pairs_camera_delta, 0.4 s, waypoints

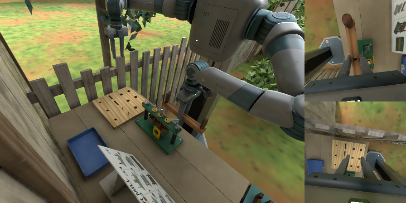R -215 -290 891, -9 75 66, 73 -40 55, 45. L 155 71 723, -8 75 66, -73 40 -55, 32. Base. Camera 683, 9 -75 -66

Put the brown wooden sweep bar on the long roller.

R: position x=+0 y=+0 z=+0 | L: position x=-87 y=-55 z=-10 rotation rx=+0.0 ry=-0.1 rz=+0.2 grip=-31 | base forward=+0 left=+0 turn_left=+0.0
